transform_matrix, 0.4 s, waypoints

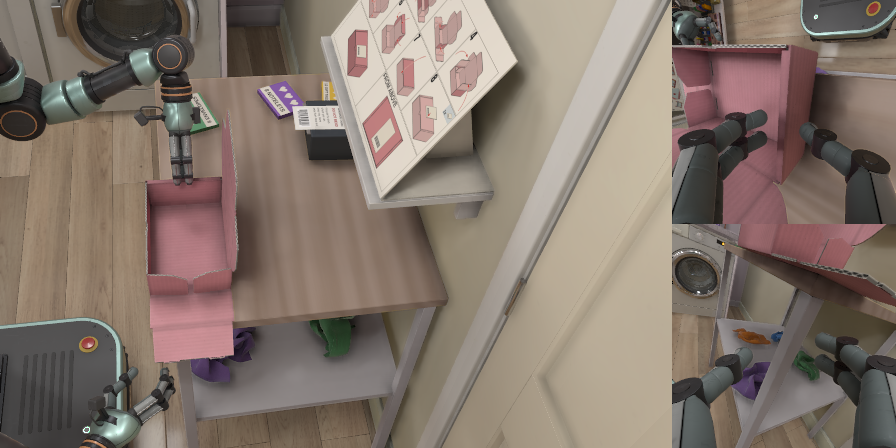R 328 -256 722, 53 84 -9, 79 -46 40, 60, tips 0 -39 145, 12 37 147, -12 38 146. L 421 101 879, -1 -53 -85, 1 85 -53, 30, tips 0 24 145, 12 -24 146, -12 -24 146. Base. Camera 421 -941 1967, 20 62 -76, 98 -19 10
right matrix: -0.299 0.794 0.530 0.328 0.284 -0.456 0.844 -0.256 0.911 0.403 -0.090 0.722; gripper: 0.060; thumb: 0.000 -0.039 0.145; index: 0.012 0.037 0.147; middle: -0.012 0.038 0.146
left matrix: -1.000 0.011 -0.007 0.421 0.013 0.849 -0.528 0.101 0.000 -0.528 -0.849 0.879; gripper: 0.030; thumb: 0.000 0.024 0.145; index: 0.012 -0.024 0.146; middle: -0.012 -0.024 0.146
base: 0.000 0.000 0.000

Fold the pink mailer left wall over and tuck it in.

right matrix: -0.299 0.794 0.530 0.328 0.284 -0.456 0.843 -0.256 0.911 0.403 -0.089 0.721; thumb: 0.000 -0.041 0.146; index: 0.012 0.038 0.147; middle: -0.012 0.037 0.146
left matrix: -1.000 0.011 -0.010 0.420 0.014 0.842 -0.540 0.120 0.002 -0.540 -0.842 0.881; gripper: 0.031; index: 0.012 -0.023 0.146; middle: -0.012 -0.023 0.146
base: -0.001 -0.001 0.000
